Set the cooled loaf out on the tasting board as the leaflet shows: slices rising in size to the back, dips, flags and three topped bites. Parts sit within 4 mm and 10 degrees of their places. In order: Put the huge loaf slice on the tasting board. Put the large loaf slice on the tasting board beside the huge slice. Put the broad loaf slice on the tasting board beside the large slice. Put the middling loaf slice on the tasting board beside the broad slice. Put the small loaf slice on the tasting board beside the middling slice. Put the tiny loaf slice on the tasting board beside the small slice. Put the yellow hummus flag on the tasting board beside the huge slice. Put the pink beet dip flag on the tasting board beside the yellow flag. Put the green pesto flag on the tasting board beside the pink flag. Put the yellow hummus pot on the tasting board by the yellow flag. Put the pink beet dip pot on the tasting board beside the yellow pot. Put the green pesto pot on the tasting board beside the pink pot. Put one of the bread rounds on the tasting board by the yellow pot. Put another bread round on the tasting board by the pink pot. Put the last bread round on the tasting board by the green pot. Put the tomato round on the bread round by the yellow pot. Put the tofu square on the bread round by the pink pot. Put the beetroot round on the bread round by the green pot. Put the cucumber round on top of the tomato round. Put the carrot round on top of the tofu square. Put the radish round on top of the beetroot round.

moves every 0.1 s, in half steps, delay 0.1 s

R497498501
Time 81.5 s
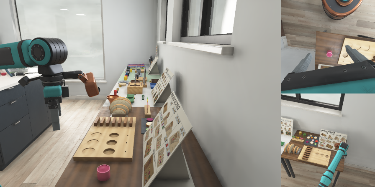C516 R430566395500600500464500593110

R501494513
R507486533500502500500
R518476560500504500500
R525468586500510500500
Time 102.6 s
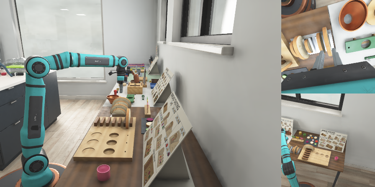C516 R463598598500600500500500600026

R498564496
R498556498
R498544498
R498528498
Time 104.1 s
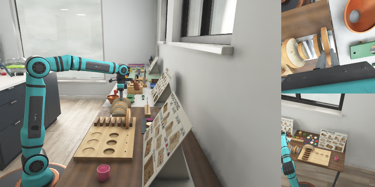C516 R463610598500600500500500600015

R500446498
R500430498
R498416496500506500500
R496406492500514500500
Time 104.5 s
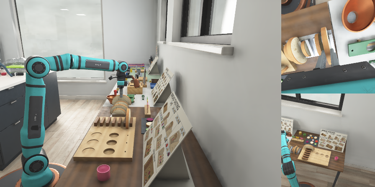C516 R463602598500600500500500600015

R494412484500518500500
R493426478500518500500
R495452482500512500500
hold
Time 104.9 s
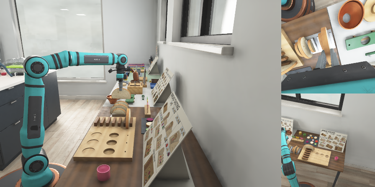C516 R462589595500600500509500600015

hold
hold
hold
R493496475500506500500
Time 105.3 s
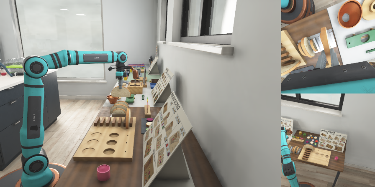C516 R462587595500600500511500599015

R489496451500512500500
R481496426500526500500
R478496412500538498500
R478498404500546498500
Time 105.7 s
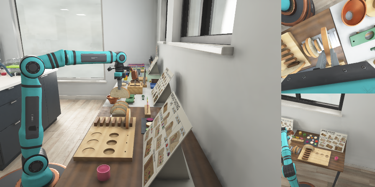C516 R460587586500600500522500597015

R478498402500548500500
R479498402500550500500
R481498403500550500500
R487496403498550501500
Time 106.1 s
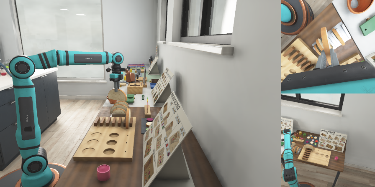C516 R457587570500600501548499588015

R492496402498550501500
R500498403498550501500
R504498402499550498500
R510498404499550498500
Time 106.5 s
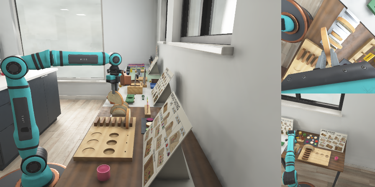C516 R457587555500600501570500571015

R518496404499550499500
R524498406497550500500
R530498407497552500500
R535498410500552500500
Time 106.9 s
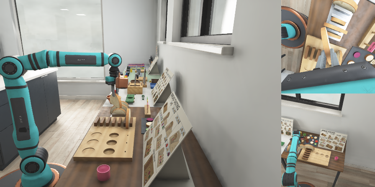C516 R460587540500600500587500548015

R540500412500550500500
R543504412500550500500
R543510414498550499500
R542522417498550499500
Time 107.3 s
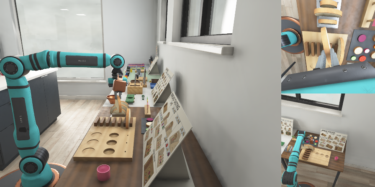C516 R467588526500600501598500522015

R538534423498546500500
R530546440498534500500
R520550460498520500500
R509538478498510500500
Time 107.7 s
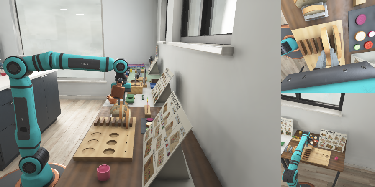C516 R473595515500600500600500501015

R502520492
hold
hold
hold
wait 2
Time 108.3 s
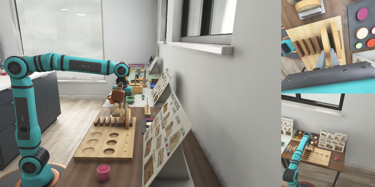C516 R473598514500600500600500499015

R498496502
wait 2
R498502502
R498508502
R498524502
R498536502
R498542502
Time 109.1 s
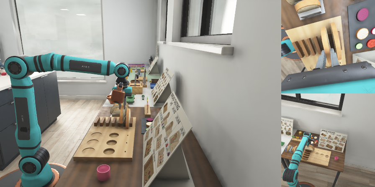C516 R473600515500600500600500499015

R498538502
R498524500
R496512500
hold
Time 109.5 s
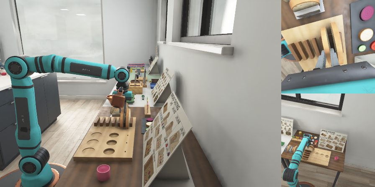C516 R473606515500600500600500499015

hold
hold
R498498500500500500515
R498498500500500500511
